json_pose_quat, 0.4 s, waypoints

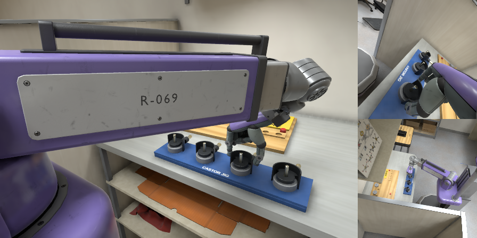R 491 -144 59, 0 0 -100, 7 100 0, 31, tips 16 10 123, 15 80 123, 7 32 70, -8 29 64, -18 31 56. Base. Camera 28 -292 365, 75 54 -39, 57 -82 -7
{"arm": {"position": [0.491, -0.144, 0.059], "rotation": [0.001, 0.033, 0.999, 0.000], "gripper": 0.031, "thumb": [0.016, 0.010, 0.123], "index": [0.015, 0.080, 0.123], "middle": [0.007, 0.032, 0.070], "ring": [-0.008, 0.029, 0.064], "little": [-0.018, 0.031, 0.056]}, "base": [0.000, 0.000, 0.000]}

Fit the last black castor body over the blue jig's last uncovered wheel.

{"arm": {"gripper": 0.044, "thumb": [0.015, 0.002, 0.122], "index": [0.015, 0.091, 0.122], "middle": [0.007, 0.034, 0.079], "ring": [-0.008, 0.029, 0.067], "little": [-0.017, 0.030, 0.062]}}
